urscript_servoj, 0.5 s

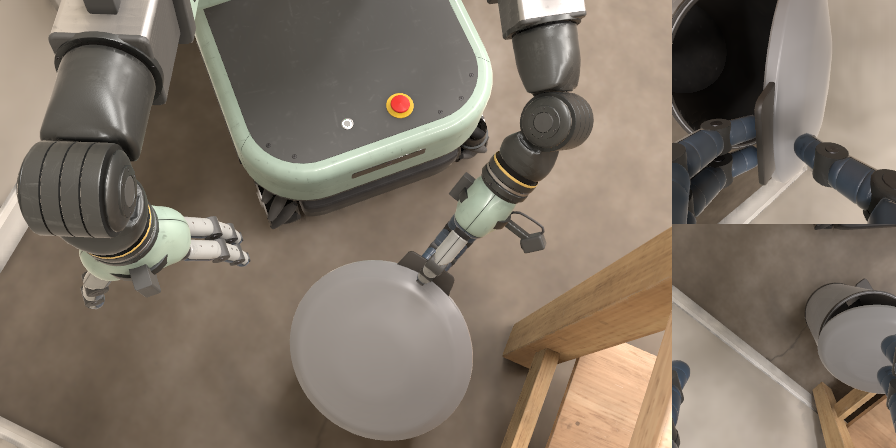R joints 23 103 53 0 -103 -113, 474 -350 685, 0 0 -100, 0 100 0, 126, tips 0 -75 146, 12 74 147, -12 74 147. L joints -11 71 23 46 -51 109, 534 -67 502, 30 -63 -72, 40 -60 69, 22, tips 0 16 143, 12 -23 146, -12 -23 146. Torso joints 311. Camera 678 -245 1359, -27 10 -96, 35 94 0
servoj([0.4012, 1.8013, 0.053, -0.0003, -1.8015, -1.9729]) # right
rq_move(0) # right
set_thumb([0.000, -0.075, 0.146]) # right
set_index([0.012, 0.074, 0.147]) # right
set_middle([-0.012, 0.074, 0.147]) # right
servoj([-0.1978, 1.2408, 0.023, 0.8004, -0.8947, 1.9047]) # left
rq_move(211) # left
set_thumb([0.000, 0.016, 0.143]) # left
set_index([0.012, -0.023, 0.146]) # left
set_middle([-0.012, -0.023, 0.146]) # left
set_torso([0.311])

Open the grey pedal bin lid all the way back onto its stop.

servoj([-0.3919, 1.4908, 0.075, 0.3933, -0.9986, 2.4587]) # left
rq_move(237) # left
set_thumb([0.000, 0.011, 0.142]) # left
set_index([0.012, -0.016, 0.145]) # left
set_middle([-0.012, -0.016, 0.144]) # left
